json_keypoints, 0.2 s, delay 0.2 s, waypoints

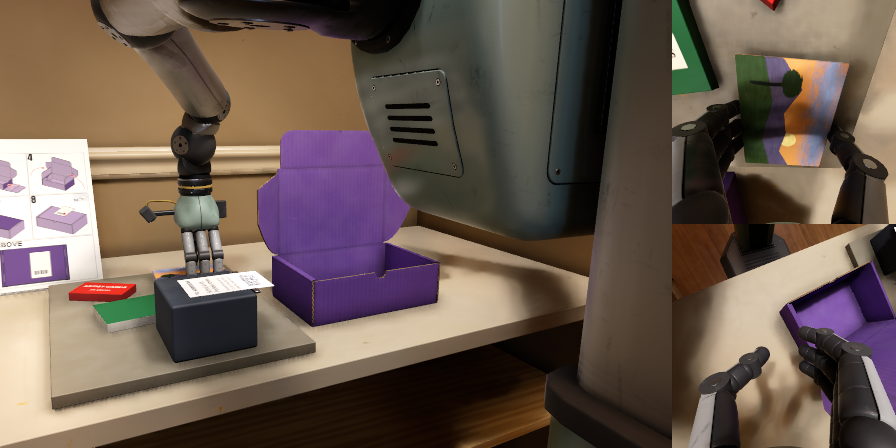R 524 -259 161, -31 39 -87, 34 90 28, 33, tips 0 -26 145, 23 25 146, 0 25 147, -23 25 147. L 673 181 35, 0 0 -100, 100 2 0, 94, tips 0 58 146, 23 -53 147, 0 -53 147, -23 -53 147. Base. Camera -266 335 321, 89 -41 -20, -41 -91 2
{"right": {"points": [560.6, -306.1, 265.6, 514.8, -283.1, 153.9, 533.1, -235.5, 168.8], "thumb": [0.0, -26.0, 145.2], "index": [23.0, 24.7, 146.5], "middle": [0.0, 24.8, 146.9], "ring": [-23.0, 24.8, 146.7]}, "left": {"points": [673.8, 181.2, 155.2, 730.4, 181.9, 35.0, 616.3, 179.9, 35.4], "thumb": [0.0, 58.4, 146.0], "index": [23.0, -53.4, 146.7], "middle": [0.0, -53.4, 146.7], "ring": [-23.0, -53.4, 146.7]}, "base": [0.0, 0.0, 0.000]}

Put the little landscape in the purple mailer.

{"right": {"points": [560.8, -305.5, 265.8, 514.7, -283.5, 153.9, 533.2, -235.1, 168.8], "thumb": [0.0, -26.5, 145.2], "index": [23.0, 25.0, 146.8], "middle": [0.0, 25.1, 147.0], "ring": [-23.0, 24.8, 147.0]}, "left": {"points": [674.0, 181.2, 185.2, 719.5, 181.8, 64.9, 627.3, 180.1, 65.4], "thumb": [0.0, 40.6, 145.8], "index": [23.0, -39.9, 146.5], "middle": [0.0, -40.8, 146.6], "ring": [-23.0, -40.8, 146.6]}, "base": [0.7, 0.1, 0.000]}
